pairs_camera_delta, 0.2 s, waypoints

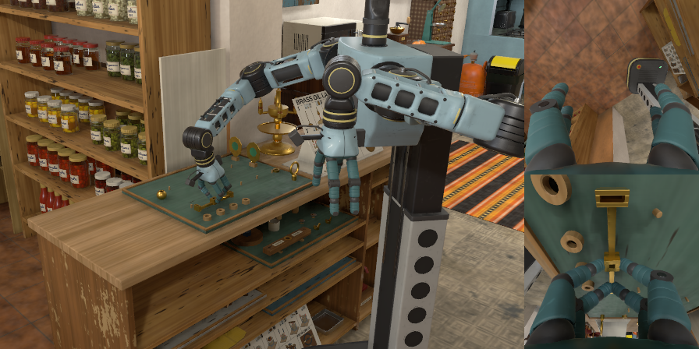R -138 65 1736, 22 77 60, -75 -26 61, 13, tips 18 -14 129, 19 15 130, -19 5 126, -19 -5 126. L 136 34 1041, -1 93 37, -16 -37 92, 112, tips 19 66 131, 19 -66 131, -19 -66 131, -19 66 131. Base. Camera 751, 1 -93 -37

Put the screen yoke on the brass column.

R: position x=+0 y=-20 z=-8 rotation rx=+0.0 ry=+0.1 rz=+0.0 grip=-13 thumb thumb_x=+0 thumb_y=+26 thumb_z=-14 index index_x=+0 index_y=-39 index_z=-27 middle middle_x=+0 middle_y=-28 middle_z=-20 ring ring_x=+0 ring_y=+28 ring_z=-20 | L: position x=+0 y=+0 z=+0 rotation rx=-0.1 ry=+0.0 rz=+0.1 | base forward=+0 left=+0 turn_left=+0.0
